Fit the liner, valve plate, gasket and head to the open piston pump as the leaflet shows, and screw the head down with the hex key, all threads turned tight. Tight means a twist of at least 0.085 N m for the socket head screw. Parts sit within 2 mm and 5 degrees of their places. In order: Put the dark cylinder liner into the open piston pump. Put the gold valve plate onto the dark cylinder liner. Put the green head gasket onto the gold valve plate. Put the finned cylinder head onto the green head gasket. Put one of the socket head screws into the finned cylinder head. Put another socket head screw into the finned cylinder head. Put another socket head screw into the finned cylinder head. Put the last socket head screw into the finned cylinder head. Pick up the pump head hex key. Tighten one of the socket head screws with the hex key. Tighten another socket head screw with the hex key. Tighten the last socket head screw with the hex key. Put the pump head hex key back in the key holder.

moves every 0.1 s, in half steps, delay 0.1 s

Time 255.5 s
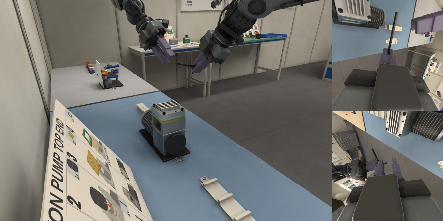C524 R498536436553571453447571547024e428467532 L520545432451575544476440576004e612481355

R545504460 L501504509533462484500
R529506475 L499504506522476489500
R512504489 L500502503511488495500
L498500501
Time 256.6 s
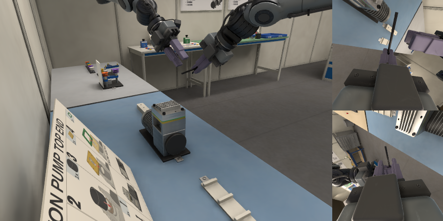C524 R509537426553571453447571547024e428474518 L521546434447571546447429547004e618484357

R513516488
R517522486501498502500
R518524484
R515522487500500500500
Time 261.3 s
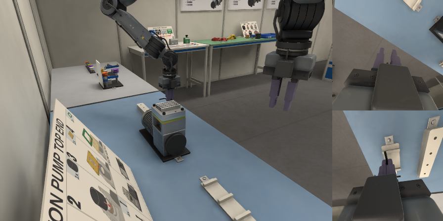C524 R498600493499600500411499455004e436491522 L567557375500600500425500566022e633463355

L500500500
hold
hold
R500504500
R500510500
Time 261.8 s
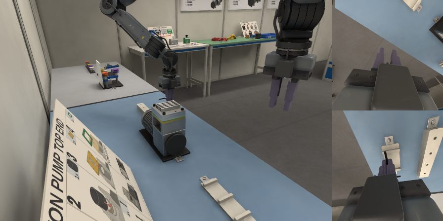C524 R498600493499600500411499455004e436491522 L567557375500600500425500566022e633463355

R500518500
R499522498
R500522500
R502518499500502500500
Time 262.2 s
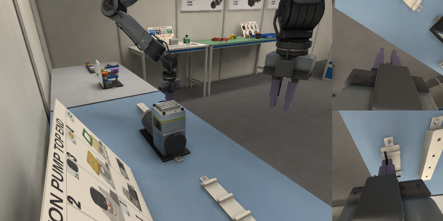C524 R498604492499600500411499455004e437492521 L567557375500600500425500566022e633463355

R502512499
R500506500
hold
hold
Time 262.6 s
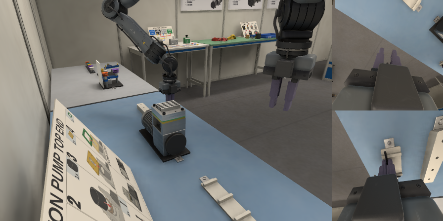C524 R498606492499600500410499456004e437494521 L567557375500600500425500566022e633463355

hold
R500502500502500499517
hold
R500502500500500500500
hold
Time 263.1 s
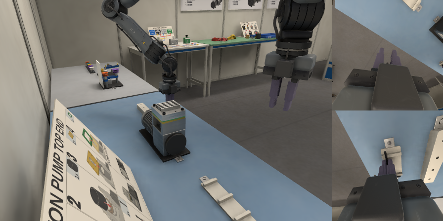C524 R498606492500600500410500456004e437493521 L567557375500600500425500566022e633463355

hold
hold
hold
hold
R500494500
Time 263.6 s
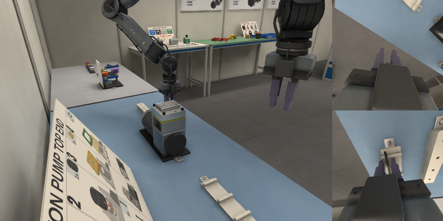C524 R498606492500600500410500456021e437494521 L567557375500600500425500566022e633463355

R500484500
R499466498
R500448500500500500528
R500428500e483468510
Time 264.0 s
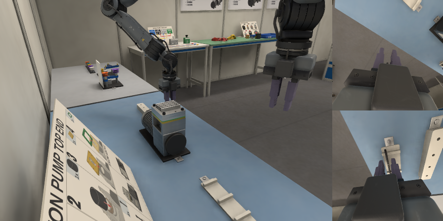C524 R498601492500600500410500456021e437492522 L567557375500600500425500566022e633463355

R500414500e482466506
R499408498e484470502
R500412500e486476491
R500434500e490484483
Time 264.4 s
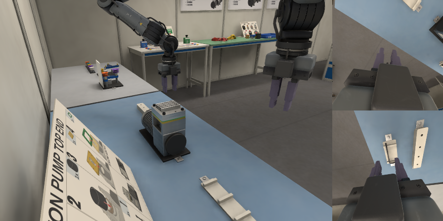C524 R498582492500600500410500456047e433485524 L567557375500600500425500566022e633463355

R500458500e494490482
R501480502e498496487
Re500500493
hold
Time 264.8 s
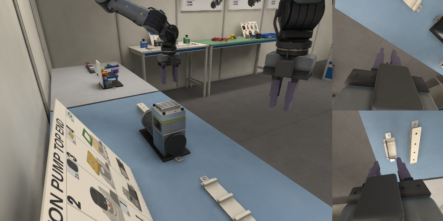C524 R498574492500600500410500456049e431482522 L567557375500600500425500566022e633463355

hold
hold
hold
hold
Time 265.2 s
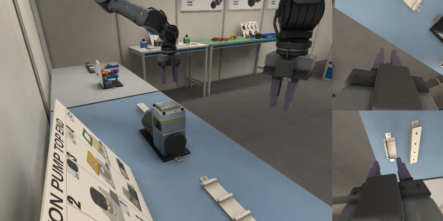C524 R498574492500600500410500456049e431482521 L567557375500600500425500566022e633463355

hold
hold
hold
hold
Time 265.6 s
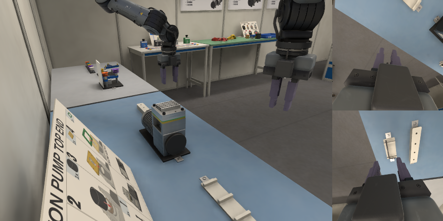C524 R498574492500600500410500456049e431482521 L567557375500600500425500566022e633463355

done
